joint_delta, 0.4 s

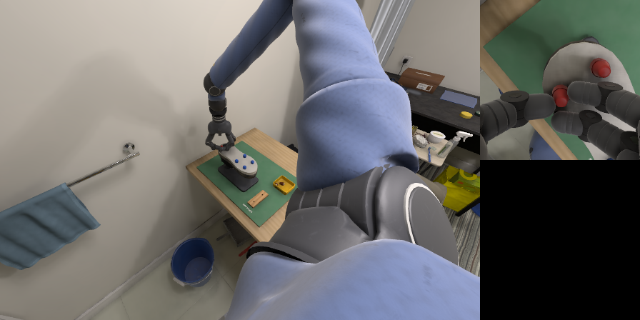R joints -51 131 9 101 -38 16 -93, 686 -606 165, 0 0 -100, -71 -70 0, 3, tips 0 -16 159, 15 16 161, -15 2 157. Torso joints 829. Base. Head -50 44. Camera 110 -72 848, 46 -55 -70, -76 -65 0

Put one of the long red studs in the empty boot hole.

R494493512497490498562497t500508497i500489494m500499500 B500500500
